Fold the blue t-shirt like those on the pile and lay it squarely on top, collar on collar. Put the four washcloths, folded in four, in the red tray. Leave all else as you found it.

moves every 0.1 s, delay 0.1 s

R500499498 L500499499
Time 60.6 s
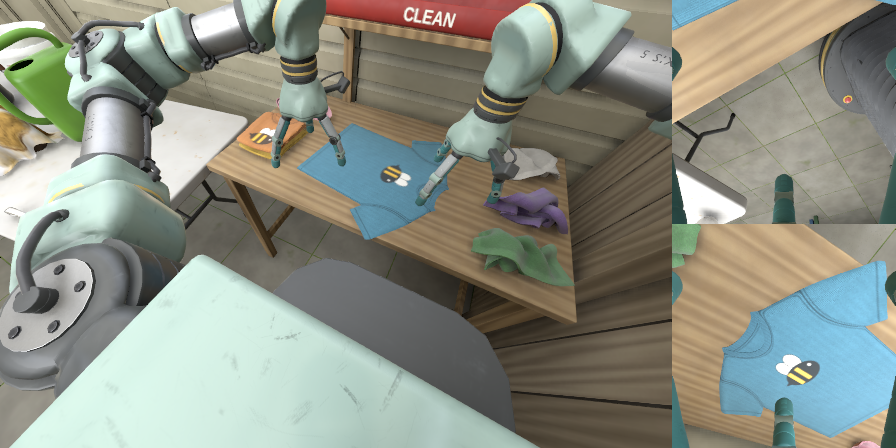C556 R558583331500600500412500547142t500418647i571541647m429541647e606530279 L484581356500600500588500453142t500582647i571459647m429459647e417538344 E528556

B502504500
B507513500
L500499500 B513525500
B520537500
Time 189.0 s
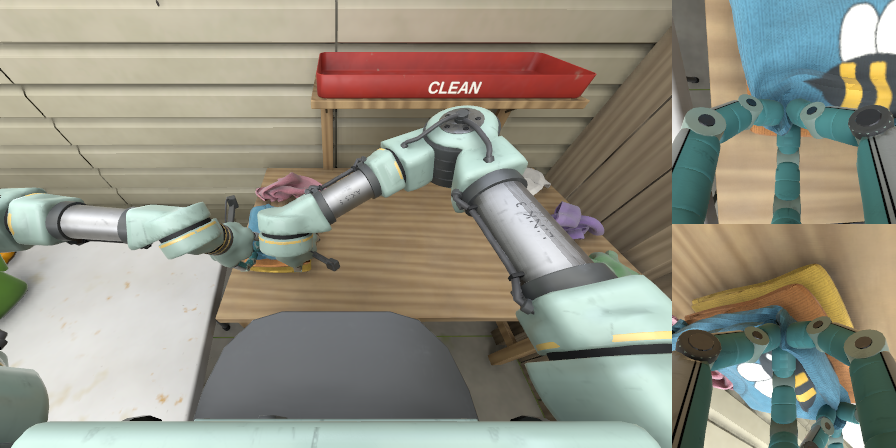C548 R477617331493589545415519451003t500491643i509504642m492504642e544542324 L447616332507589546585470544003t500510643i507496642m490498643e376549293 E500548

R502498497t500510495i485493492m514492491 L499499497t500491496i487507493m515504492
Rt500499500i498500499m501499499 Lt500501500i499500500m503497499
R502498498t500491503i506505503m492505503 Lt500508503i508495503m495493503
R502498498t500490503i508505503m491506503 L500498498t500509503i510494503m493492503
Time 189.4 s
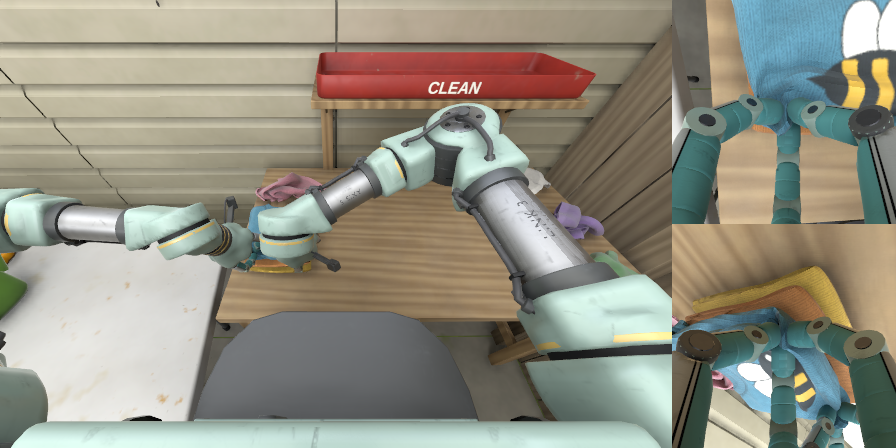C548 R477616331493589545415519451005t500489644i510505644m491504644e544541324 L447616331507589546585471544006t500512644i509495644m489497644e375549293 E500548

Rt500491503i508505503m491506503 Lt500508503i510494503m493492503
Rt500495501i506504502m494504502 Lt500507502i509494503m494495502
Ri503502501m497502501 Lt500506501i507495502m497498501
R501498499t500497500i503501500m498501500 Lt500506500i507495501m497499500
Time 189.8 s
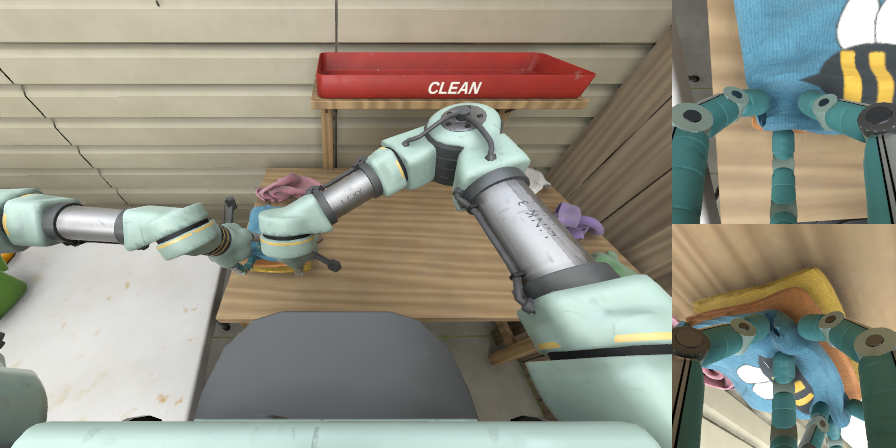C548 R477616331493589545415519451026t500479647i518511647m482510647e544541324 L447616331507589545585471544027t500522647i519489647m482489647e375549292 E500548

R502498498t500498500 L500498499t500505500
Rm499501500 Lt500501500i501499500
L500498498t500498500i497502499
Lt500496499i494503498m504502499
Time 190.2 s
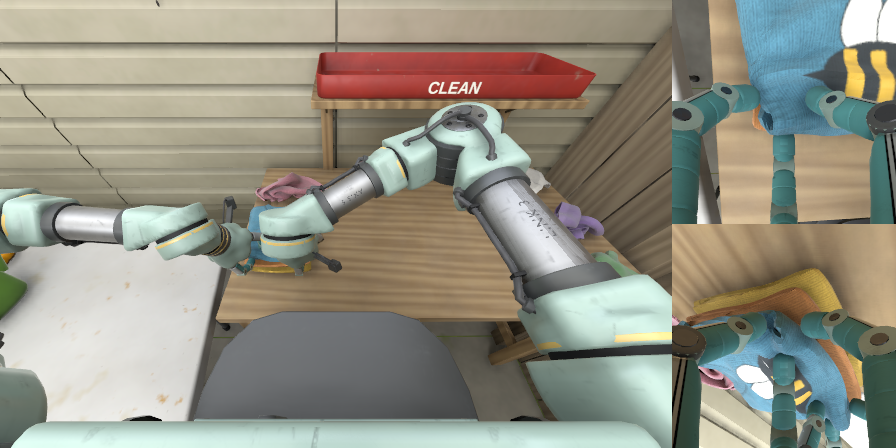C548 R478616331493589545415519451030t500477647i520511647m481511647e545540324 L446616331507589545585471544035t500526647i524486647m480488647e375549292 E500548

Lt500492497i490506496m509505496
Rt500498500i502501500m498501500 Lt500492496i490506495m511506495
Lt500496498i495503498m505503498
Ri501501500 L500499499t500503501i503499501m496498501
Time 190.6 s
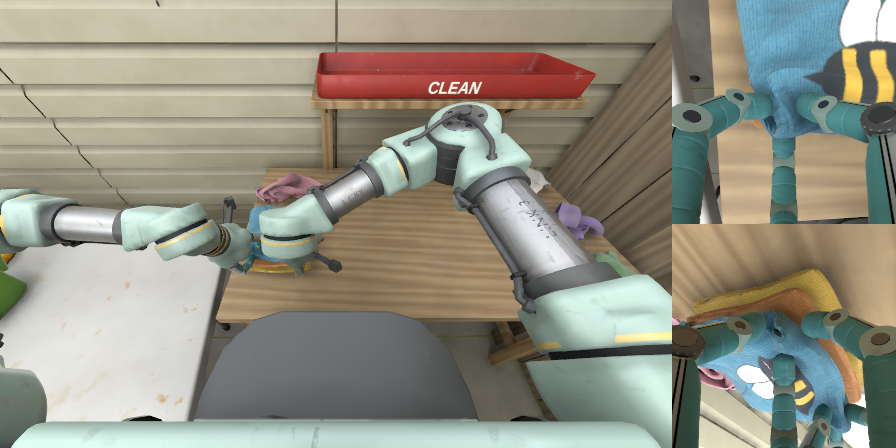C548 R478616330493589545415519451031t500476647i521512647m480512647e545540324 L446616331507589545585471544016t500518644i514492643m488493643e375549292 E500548

Lt500507502i508496503m490495503
Lt500506502i507496503m491495503
R501499498
hold
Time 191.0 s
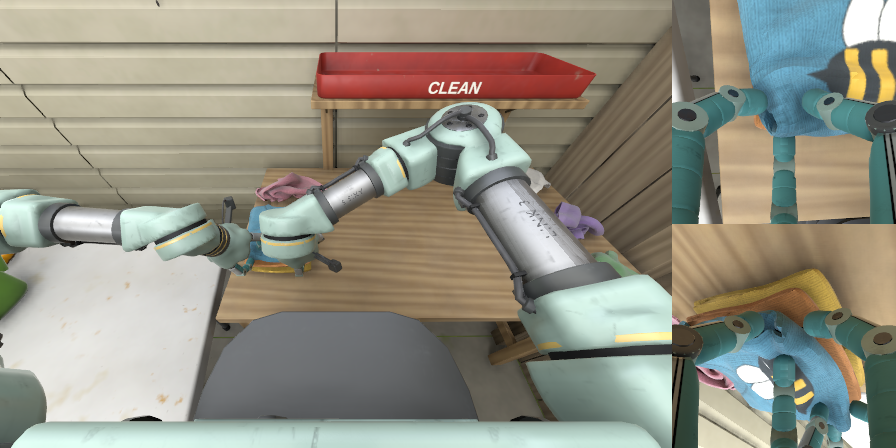C548 R478616330493589545415519451033t500475647i522512647m479512647e545540324 L446616331507589545585471544031t500524646i520489646m480489646e375549292 E500548

L501498499
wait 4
L502498499
hold
hold
hold
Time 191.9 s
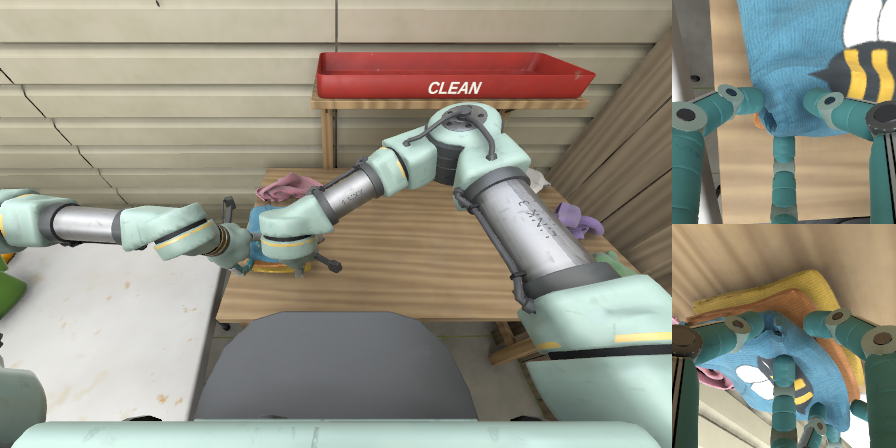C548 R478616330493589545415519451034t500475647i522512647m479512647e545540324 L446616331507589545585471544033t500524646i521488647m479488646e375549292 E500548

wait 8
R501494499499499500500 L500495498499499500500
R502490498497499499500 L499490497497499499500
R503483497495499499500 L498484496495498499500
R504478496493498499500 L498479496493497499500
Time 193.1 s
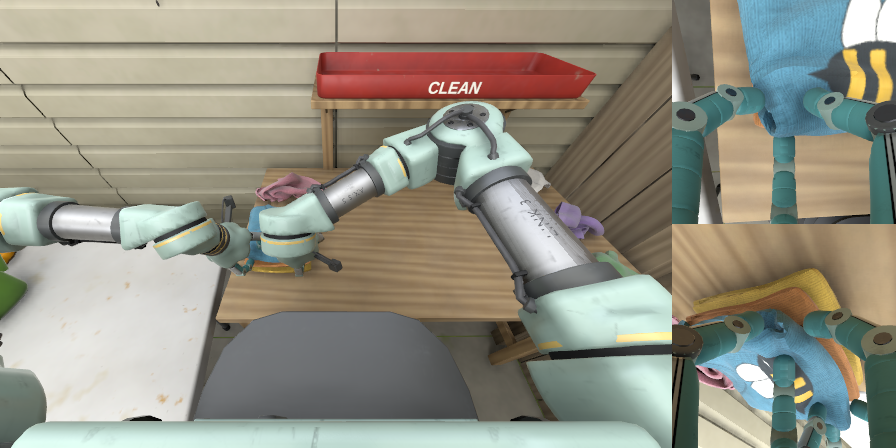C548 R478615330493589544415518450034t500475647i522512647m479512647e545540324 L446615330507589545585471544033t500524646i521488647m479488647e375548292 E500548

R506475497492496498500 L498476496492496499500
R509475498492494497500 L497475498491496500500
R512475500493492496500 L497476499492496500500
R515476500493490496500 L496476500493496501500
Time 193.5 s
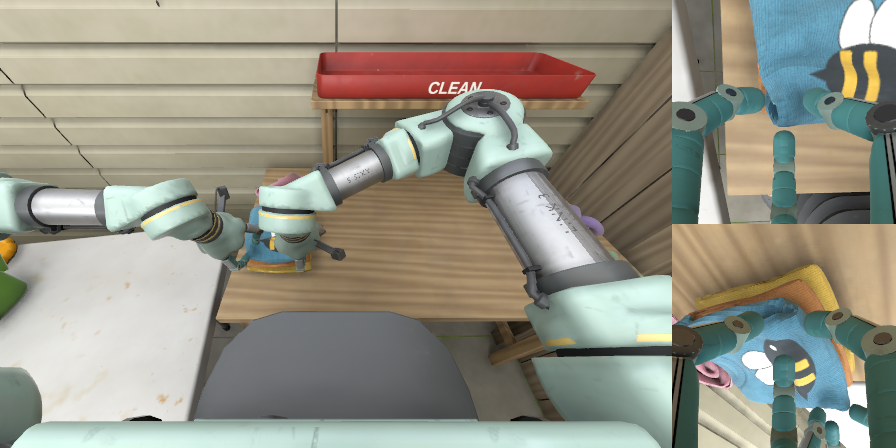C548 R479608329494593537417516446034t500475647i522512647m479512647e549536324 L445609329507593537583474550033t500525646i521488647m479488647e374544291 E500548

R518477501493490496500 L497477500493497501500
R522478501493489495500 L497478501493497501500
R526480502493489495500 L497480502494497502500
R530481503493489495500 L497481503494497502500
